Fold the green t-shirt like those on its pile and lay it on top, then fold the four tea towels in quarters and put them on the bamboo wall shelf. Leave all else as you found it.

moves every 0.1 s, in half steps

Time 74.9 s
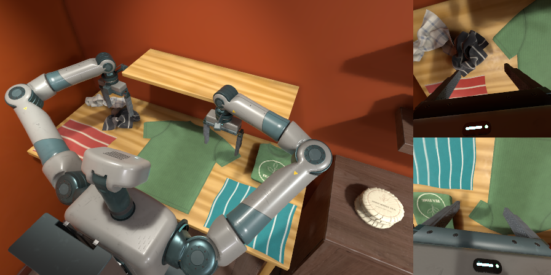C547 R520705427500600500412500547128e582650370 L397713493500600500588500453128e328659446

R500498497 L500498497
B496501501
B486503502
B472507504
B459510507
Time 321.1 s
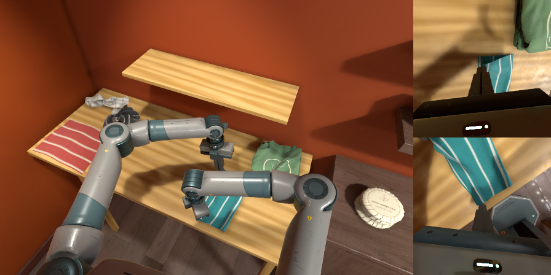C547 R497734364504600508535506406000e574648337 L521731414516599494593483468002e428661397

hold
hold
L499498499
R501498499500496500530 L497500500501504499500e500500500
R504498502500492497500 L494502500502508496500e493504501
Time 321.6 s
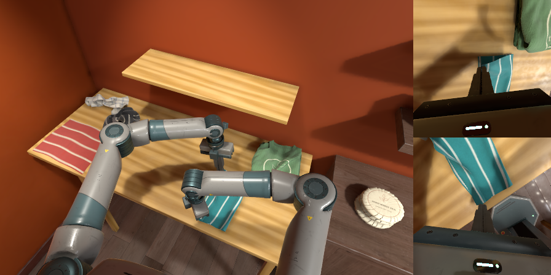C547 R497733365504600508536506407015e574648337 L520731414516599494593483466002e428661397

R508496506503486494500 L491506503500516492500
R511496509504478493500 L487510504500524486500
R514494512505474490500 L484512507500530483500
R517494512505470490500 L484514507500532483500
R518492513506470489500 L486512505500532483500
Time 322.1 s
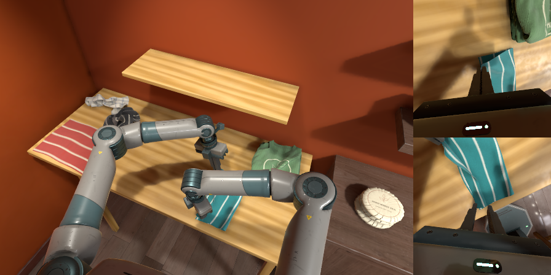C547 R500733367508599512552506415030e574646337 L518733416524596490582474450002e421665397

R518494513506468489500 L486512505502532482500
R518492513506468489500 L487512504502534482500
R517492515506468489500 L489512505502534482500
R518492516506466489500 L490514504502532482500e480526499
R519492518506466489500e502486496 L490514504502530482500e479526501
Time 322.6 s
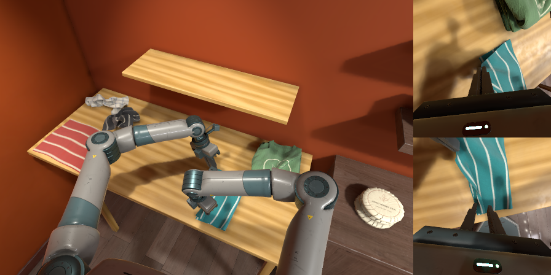C547 R504731371512597519571504430030e574644336 L515737417534593484563465431002e413672397

R521492516507466487500 L491512503503530483500
R518492516507466487500 L493510501503528483500
R517494512506468489500 L494510500503526486500
R514494512505474490500 L497510500502522487500
R511494506503482494500 L499504499500516492500
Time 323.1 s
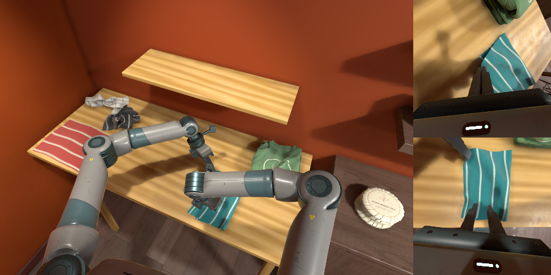C547 R507730374515595526586500449030e575641335 L513739418540589478544460420002e409677397

hold
R503498500501496499500 L500498497
R501498499
hold
R500498497500500500500
R500498497500498500496
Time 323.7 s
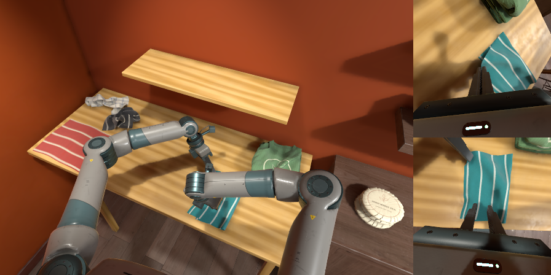C547 R508730375515595527587500451030e575641335 L513740418541588477542459419002e409678396

R494500497497494500500
R489502497494486500500
R479506495492476500500
R473506495489468500500
R469508493489462500500
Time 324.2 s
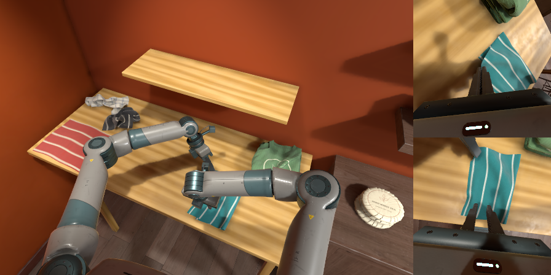C547 R505731375513596525592498460026e574642335 L513740418541588477542459419002e409678396

R466508493489460500500
R466508493489460500500
R466508493487462501500
R469508493486462500500
R469508493486460500500
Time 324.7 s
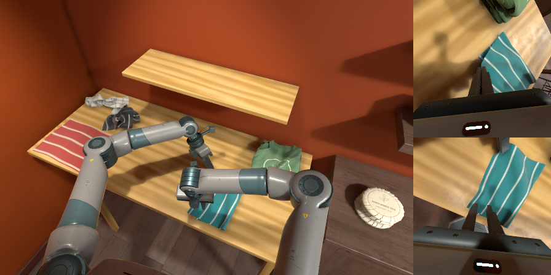C547 R497733374507598518599495491026e571645338 L513740418541588477542459419002e409678396

R468508495487460498500
R468508495489460500500
R466508493489462500500
R468508492489462500500e476514512
R473506495489468500500
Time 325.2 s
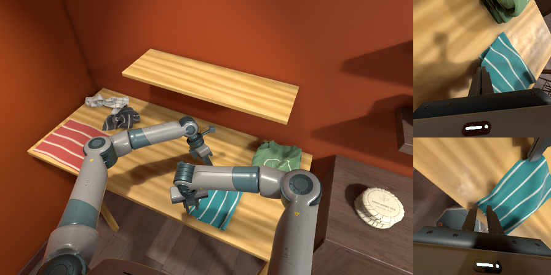C547 R490735373504599510598494521026e566649340 L513740418541588477542459419002e409678396

R479506495492474500500
hold
hold
R500498497500498500500
hold
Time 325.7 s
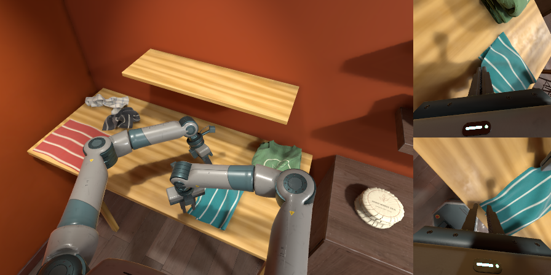C547 R487736372503600506594495532026e564650341 L513740418541588477542459419002e409678396

hold
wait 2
R500508497
R503528497
R503542497
R503540497
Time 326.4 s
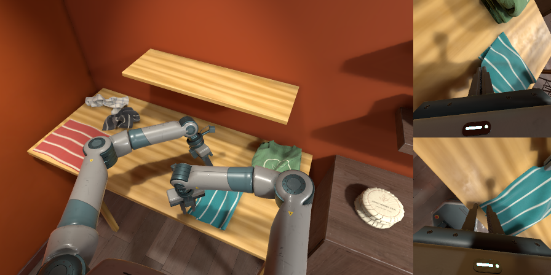C547 R487740372503600506594495533026e563652342 L513740418541588477542459419002e409678396

R500528497
R500516497
hold
R500498497
hold
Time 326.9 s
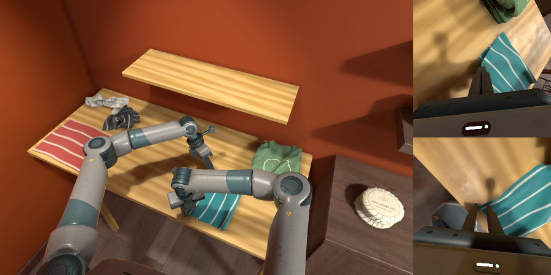C547 R487744372503600506594495533026e563655342 L513740418541588477542459419002e409678396

R500498497
hold
hold
R503500500500500500474
R507500502
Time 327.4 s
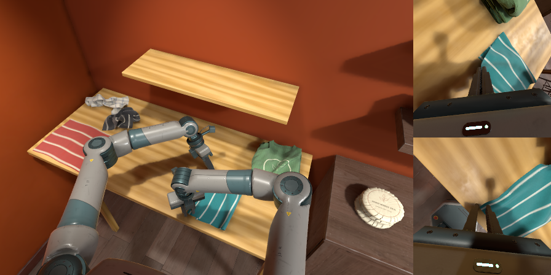C547 R487744372503600506594495533006e563655342 L513740418541588477542459419002e409678396

R510500502
R511500500
R511500500
R511502500
hold
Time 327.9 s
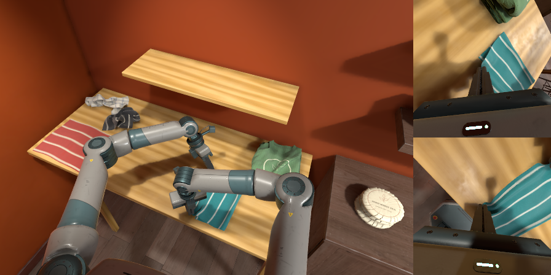C547 R489744373503600506594495533002e565655342 L513740418541588477542459419002e409678396

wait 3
R501502499
hold
hold
R506496495500502494500 L504494496501500501500
R510486490500502486500 L509490495503500503500
R517474486499504473500 L517484492505500506500
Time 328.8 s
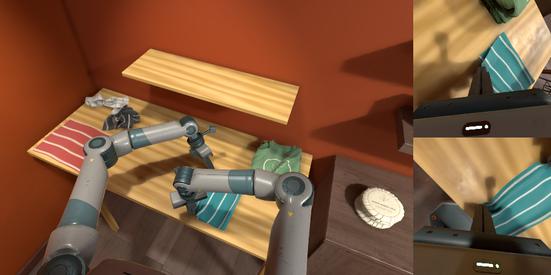C547 R490744373506600506594492532002e564654342 L514739418540589477542460419002e410678396

R523462481500506465500 L523478489507500507500
R528454477498508460500 L529472487505500509500
R536450474498508460500 L533468483507500510500
R543444473500506467500 L542460480507500513500
R550440472498506477500 L549454476508500514500
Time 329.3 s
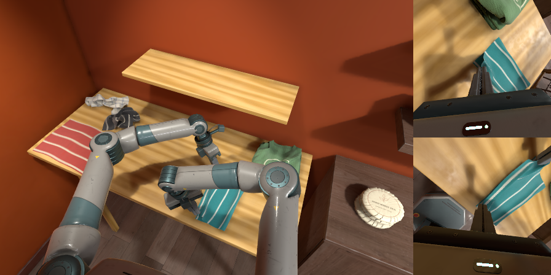C547 R497735369532595505591468528002e552643343 L520734415535592481545466417002e417672397

R553440472499504490500 L553448475508500514500
R556442472499502501500 L555444473508500512500e574448496
R555446473498500510500 L555444473508500512500
R555450473498500516500 L555446473508500512500
R555450473497500520500 L556448472508500514500
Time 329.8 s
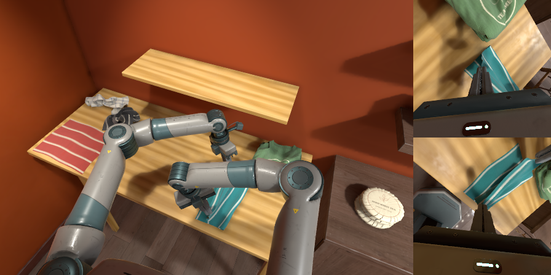C547 R508723363531595503591469527002e565635337 L532722410525596486548475416002e433662397

R557452473498500521500 L557450473508500514500
R559454472497500520500 L559452472508500514500
R560456471498500518500 L559454472508500514500
R562466469498500516500 L562464469511500514500
R565480466498500513500 L563480468511500514500
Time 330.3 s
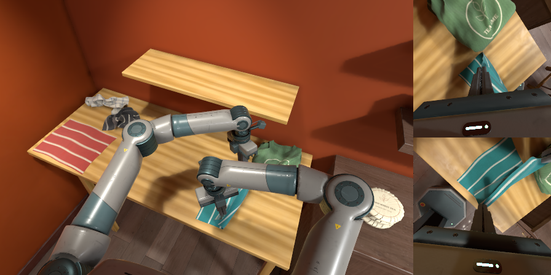C547 R521714358517598502595483528002e586632325 L544713405515599492550485415002e451653392

R565502469498500510500e579516447 L563504468510500513500e597488460
R560522471498500510500e572526451 L560522471507500510500e590502464
R549532476498500507500 L549532476505500509500e574510468
R533532483498500507500 L534530484
R517520489 L517520489503500503500
